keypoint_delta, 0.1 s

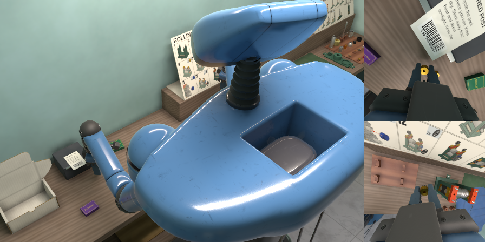R 207 1030 1405, -5 94 32, 46 -27 85, 21. L -335 1176 1008, 0 100 0, 6 0 100, 19. Base. Camera 1224, 1 67 74, 100 -1 0

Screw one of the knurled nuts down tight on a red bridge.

R546504531516500500498513465 L500500500499500481501500519 B500500500
